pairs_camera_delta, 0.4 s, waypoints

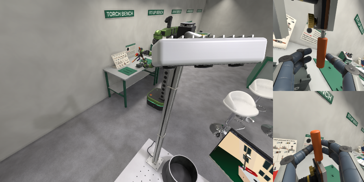R 71 -849 2304, -33 -68 65, 90 -44 -1, 17, tips 0 -20 144, 12 14 146, -12 14 145. L 145 -696 2501, -39 -65 66, 88 -48 4, 36, tips 0 28 146, 12 -26 146, -12 -26 146. Base. Camera 1866, 1 -81 -59

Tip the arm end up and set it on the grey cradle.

R: position x=+1 y=-3 z=-2 rotation rx=+1.1 ry=+0.5 rz=-0.7 grip=-15 thumb thumb_x=+0 thumb_y=+30 thumb_z=-15 index index_x=+0 index_y=-20 index_z=-10 middle middle_x=+0 middle_y=-23 middle_z=-12 | L: position x=+5 y=-7 z=+2 rotation rx=+1.3 ry=+0.6 rz=-0.8 grip=+1 thumb thumb_x=+0 thumb_y=+0 thumb_z=+0 index index_x=+0 index_y=+0 index_z=+1 middle middle_x=+0 middle_y=+0 middle_z=+0 | base forward=+0 left=+0 turn_left=+0.0
